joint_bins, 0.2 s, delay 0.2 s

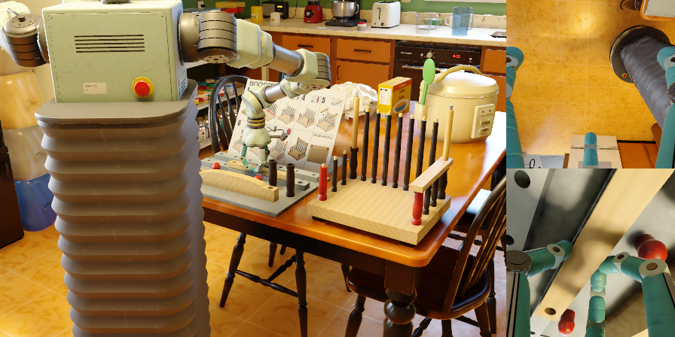R joints 62 47 -95 89 -133 77 60, 472 -299 42, 0 0 -100, -83 56 -1, 24, tips 0 -29 147, 7 14 140, -6 14 140. L joints 114 43 -97 92 -114 122 -83, 512 254 464, 0 0 -100, 0 -100 0, 142, tips 0 82 147, 71 -41 147, -71 -41 147. Torso joints 471. Base. Camera -1241 -329 712, 93 2 -36, 2 -100 -2

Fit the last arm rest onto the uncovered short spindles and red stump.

133 131 128 135 128 134 128 17 128 128 128 128 128 128 128 128 128 128 128 128 128 128 128 128 255 128 128 128 128 128 128 128 128 128 128 128 128 128
